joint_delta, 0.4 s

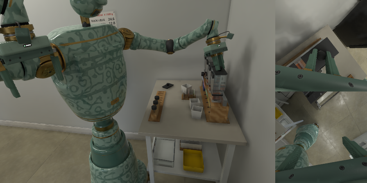R joints -36 99 85 132 -119 156 173, 249 -341 456, 0 0 -100, 0 -100 0, 110. L joints 60 53 -32 89 107 -112 31, 561 380 307, 38 -19 -91, -45 -89 0, 22. Torso joints 388. Base. Camera 730 -490 610, -58 68 -45, 79 61 -10

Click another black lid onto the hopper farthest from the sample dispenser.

R497504501498503496505500 L482496503492485518483478 B500500500
